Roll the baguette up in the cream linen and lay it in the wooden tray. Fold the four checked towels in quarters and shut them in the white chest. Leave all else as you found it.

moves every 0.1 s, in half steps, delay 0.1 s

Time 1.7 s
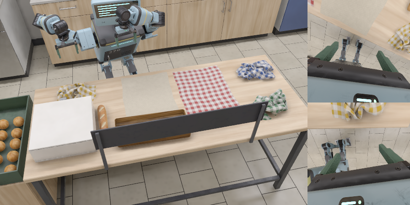C545 R344789658500600501408500460110e292754712 L444770658501600500408501460110e497750702

hold
B502502498
B506508492
B511515484
B516522476
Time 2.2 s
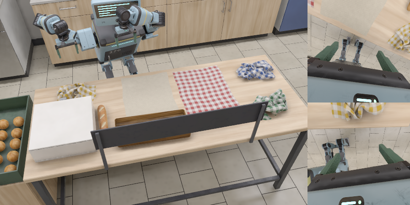C545 R344789659500600501408500462110e293754713 L444770657501600500408501461110e498750700

B520527471
B523530468
B525531466
B524531466
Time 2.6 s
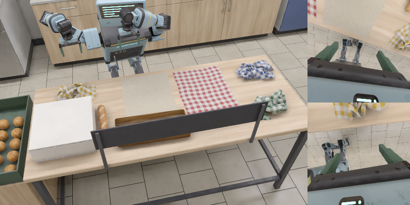C545 R350789661500600501405500470110e303754720 L450770650501600500405501470110e506750690

B522529468
B518524473
B514518479
B509512487
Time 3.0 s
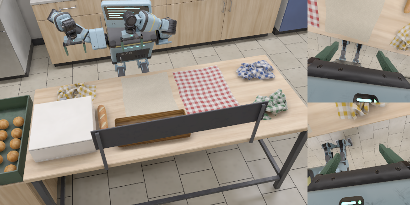C545 R356789663500600501402500478110e315754726 L454770644501600500403501478110e514750677

hold
hold
hold
hold
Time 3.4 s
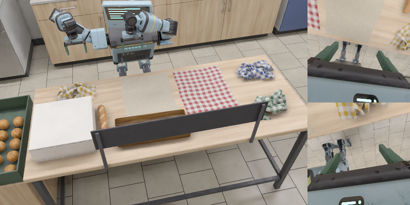C545 R357789664500600501402500480110e318754727 L454770642501600500402501480110e516750673

hold
hold
hold
hold
R500496500 L500496500
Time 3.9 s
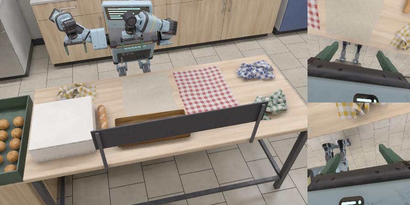C545 R357789664500600501402500480110e318754727 L454770642501600500402501480110e516750674

R500484502e492494496 L500484502e500482506
R500470502e486484491 L500468504e497466510
R500458502e490472491 L500456502498500500500e495458510
R500452502500500500500e494466494 L500452500e491458510
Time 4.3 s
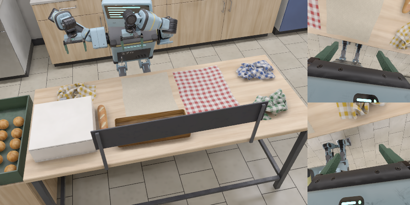C545 R357785664500600500402500480110e317752726 L454766642501600500402501480110e515746675

R500452500e496464496 L500452500e491458510
R500458500e496464496 L500458500e494458508
R500462500e496464496 L500464500e496460508
R500464498e496466498 L500464498e496462508
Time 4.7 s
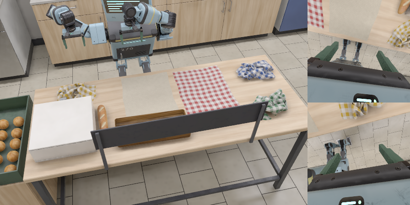C545 R357775664500600500402500480110e316744725 L454755643501600500402501480110e514737677

R500466498e496468496 L500464498e496464506
R500462500e496466496 L500462500e496462506
R500460500e496464496 L500462500e496462506
R500464498e496464496 L500464498e498462506
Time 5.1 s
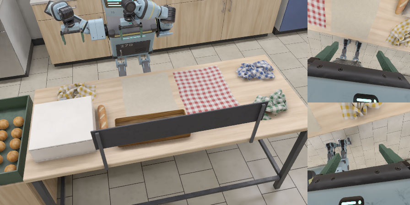C545 R357767664500600500402500480110e315737724 L454747642501600500402501480110e513729678

R500476498e492470494 L500478496e502468502
R502490498e492486492 L500492496502500500500e502484500
hold
hold
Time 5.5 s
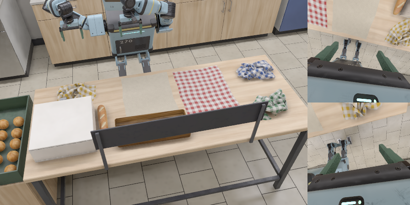C545 R357761664500600500402500481110e314731723 L454742642501600500402501480110e513722679

L500498502
hold
hold
R498500498
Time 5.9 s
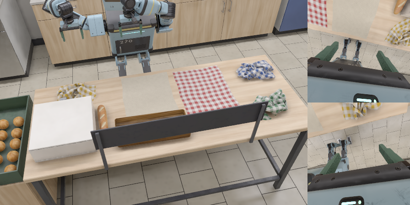C545 R357761664500600500402500480110e314731722 L454742642501600500402501480110e513723679

R494502494500502498500
R491504489498502494500
R485506481494504492500
R479508475495506490500
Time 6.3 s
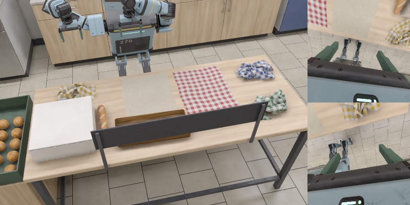C545 R355762662503600499402503482110e313733722 L455742642501600500402501480110e513723679

R478512471495508486500
R474518463493510484500e477550483
R472522456493510484500e475558477
R473528450493510482500e478560471
